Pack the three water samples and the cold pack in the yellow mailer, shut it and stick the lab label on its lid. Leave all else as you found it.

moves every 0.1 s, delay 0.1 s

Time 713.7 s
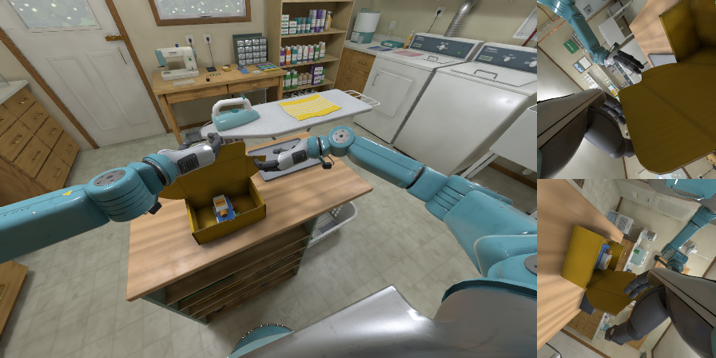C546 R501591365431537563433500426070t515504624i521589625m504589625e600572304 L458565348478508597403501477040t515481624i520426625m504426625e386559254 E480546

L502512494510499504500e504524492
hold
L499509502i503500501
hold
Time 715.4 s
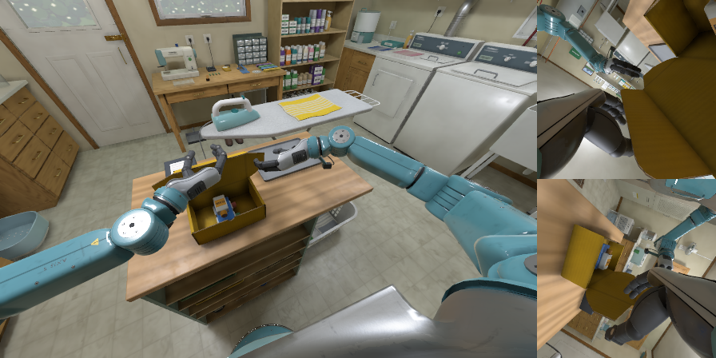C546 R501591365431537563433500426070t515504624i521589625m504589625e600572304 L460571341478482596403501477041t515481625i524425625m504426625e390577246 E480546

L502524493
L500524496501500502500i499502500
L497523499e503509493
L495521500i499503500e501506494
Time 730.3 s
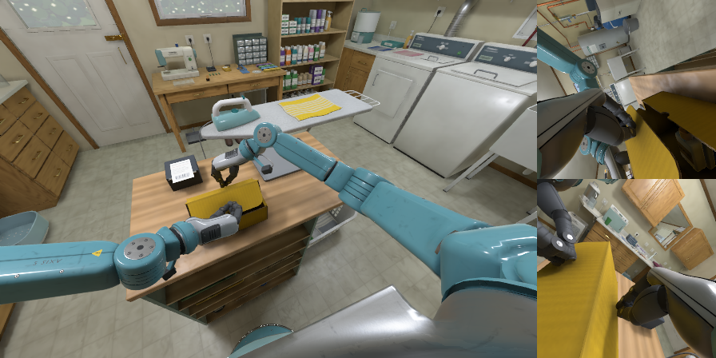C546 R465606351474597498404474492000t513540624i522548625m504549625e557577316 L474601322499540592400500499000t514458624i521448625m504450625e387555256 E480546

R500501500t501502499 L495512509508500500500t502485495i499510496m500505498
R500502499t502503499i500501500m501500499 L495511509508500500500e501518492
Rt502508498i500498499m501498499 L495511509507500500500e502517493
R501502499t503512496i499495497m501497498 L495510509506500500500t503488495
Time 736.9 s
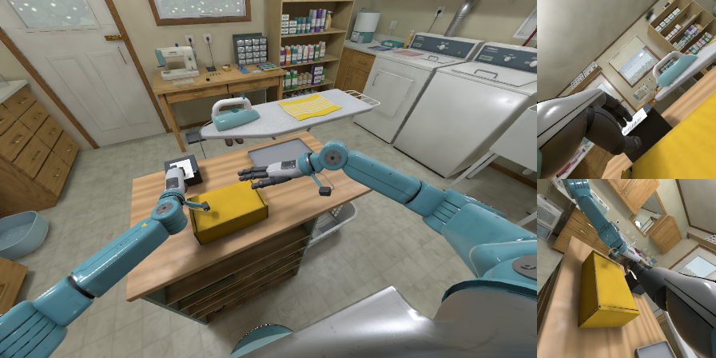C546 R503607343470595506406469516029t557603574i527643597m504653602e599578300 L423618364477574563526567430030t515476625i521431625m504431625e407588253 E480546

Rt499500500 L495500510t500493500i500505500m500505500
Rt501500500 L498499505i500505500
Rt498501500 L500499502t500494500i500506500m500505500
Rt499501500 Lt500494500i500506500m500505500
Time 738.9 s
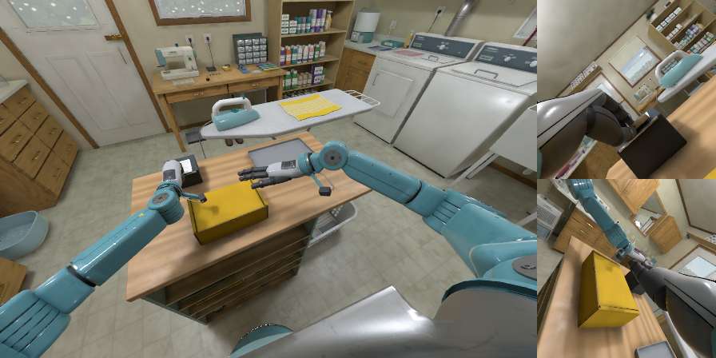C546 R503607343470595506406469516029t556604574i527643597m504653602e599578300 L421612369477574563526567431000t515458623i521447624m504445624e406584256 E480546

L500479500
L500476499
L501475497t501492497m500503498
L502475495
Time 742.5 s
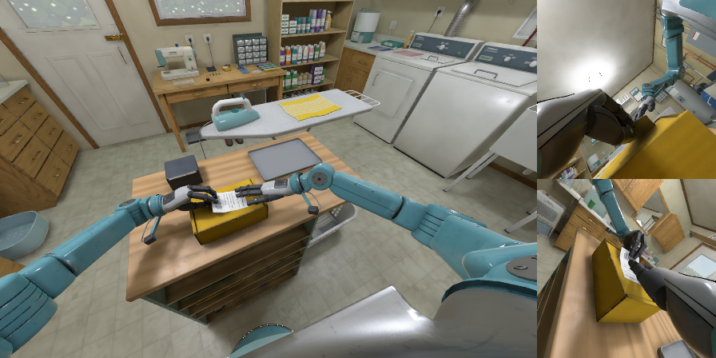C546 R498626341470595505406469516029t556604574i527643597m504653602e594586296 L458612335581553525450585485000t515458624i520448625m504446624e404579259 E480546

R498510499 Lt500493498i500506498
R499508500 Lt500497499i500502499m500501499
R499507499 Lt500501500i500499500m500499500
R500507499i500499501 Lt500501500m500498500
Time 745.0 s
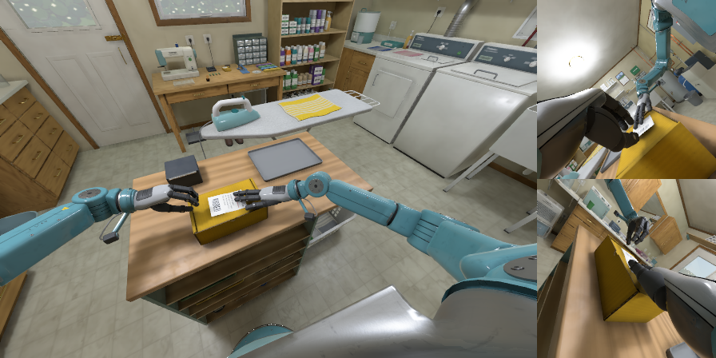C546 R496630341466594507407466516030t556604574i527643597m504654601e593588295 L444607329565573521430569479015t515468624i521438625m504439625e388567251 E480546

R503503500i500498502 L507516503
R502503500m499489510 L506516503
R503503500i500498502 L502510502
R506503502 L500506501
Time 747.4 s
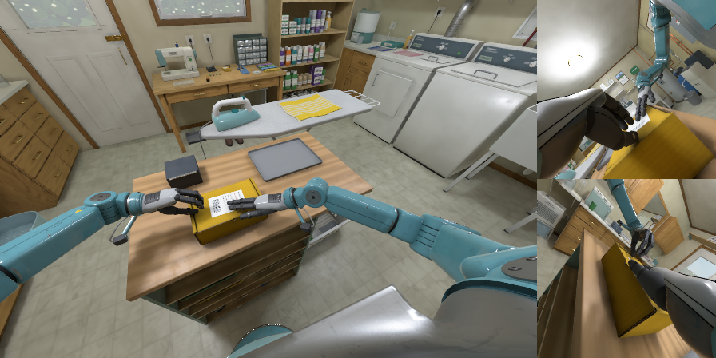C546 R496630334467594506407467516031t556604574i527644596m509655600e596588293 L446612330565573520430569479012t515466624i521438625m504439625e391570254 E480546

R519502509m497492508 Lt499516502
R513495507 L499502500
R511487505m496493507 L499497499t499519502i500497500m500497500
R515479506m495493507 L497486497t499525501i500491500m500491500
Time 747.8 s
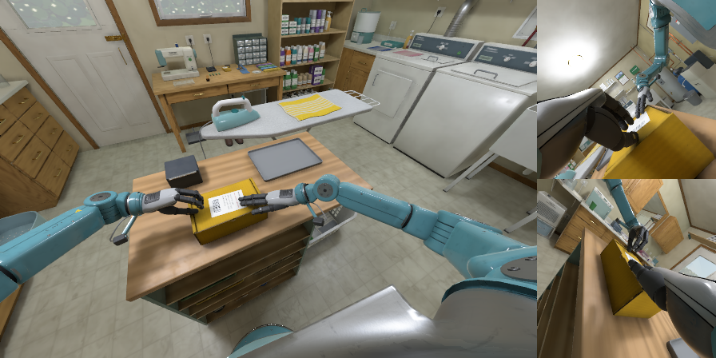C546 R503628337468595506407468516028t556604574i527644596m507651605e600584293 L446612330565573520430568479015t515469624i521438625m504439625e390569253 E480546

R522473507m496498502 L494477494t499530499i500486500m500486500
R527470504m499504496 L490473488t500529496i500483500m500483500
R530469500m500506493 L486473481t500510498i500485500m500485500
R532468495m501506494 L482474476t501495500
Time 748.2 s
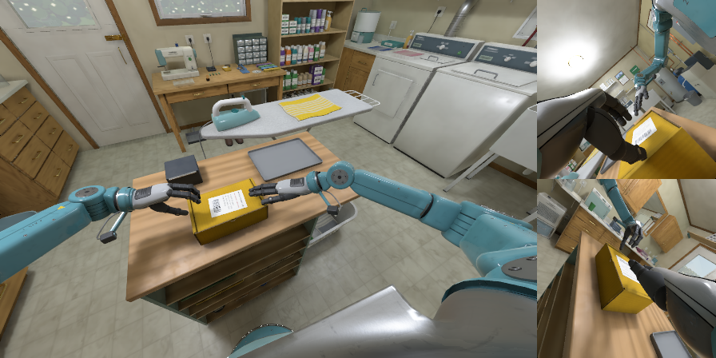C546 R513616338469595506406469516027t556604574i527644597m504649606e610574292 L443602326565573520430568478064t515501624i521422625m504423625e383564246 E480546

R533468492 L480475474t502489501
R522479494 L479476473t500491501
L480477475t500496500
R500500500 L487486484
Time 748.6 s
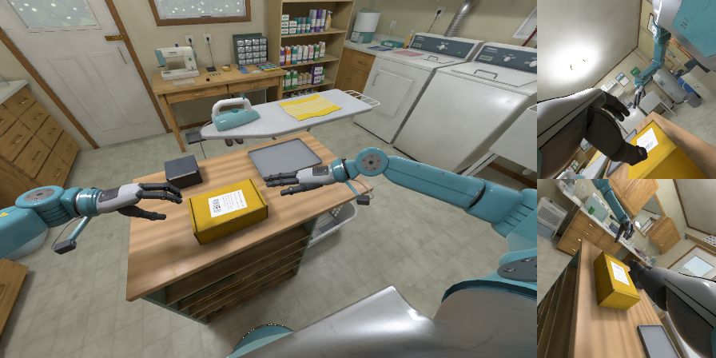C546 R524605336469595506406469516030t556604574i527644597m504654602e618564289 L435592315565573521430568478061t515492624i521416625m504416625e375557234 E480546

L495495494t500499500
hold
hold
hold
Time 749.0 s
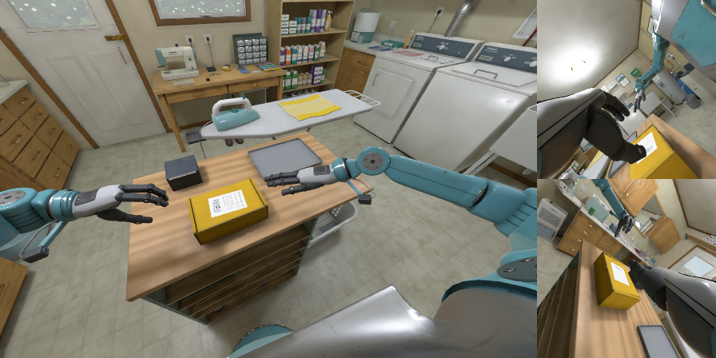C546 R524605336469595505406469516030t556604574i527644597m504654602e618564289 L432589312565573520430568478060t515491624i521416625m504416625e374556232 E480546

hold
L500500500
hold
hold
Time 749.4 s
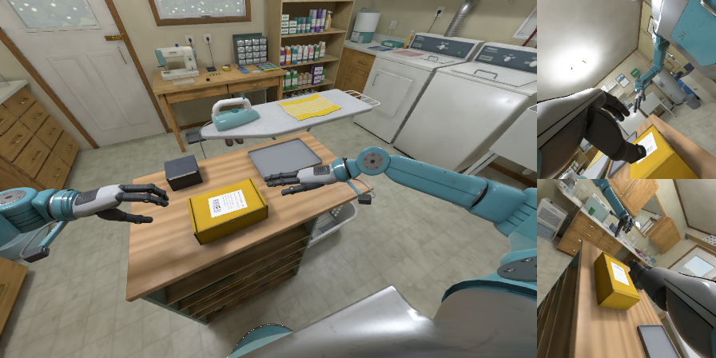C546 R524606336470595505406469516030t556604574i527644597m504654602e618564289 L432589312565573520430568478060t515491624i521416625m504416625e374556233 E480546

hold
hold
hold
hold
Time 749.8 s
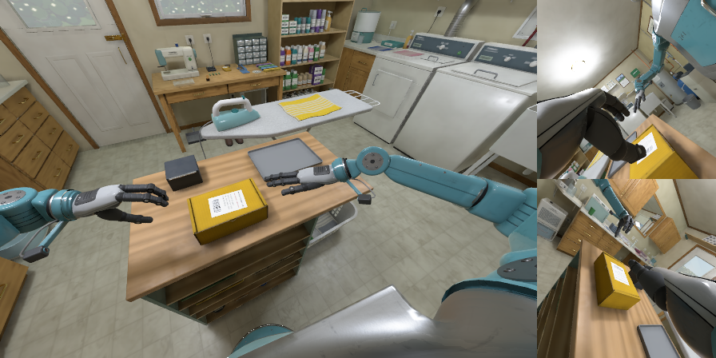C546 R524606336470595505406469516030t556604574i527644597m504654602e618564289 L432589312565573520430568478060t515491624i521416625m504416625e375556233 E480546

done
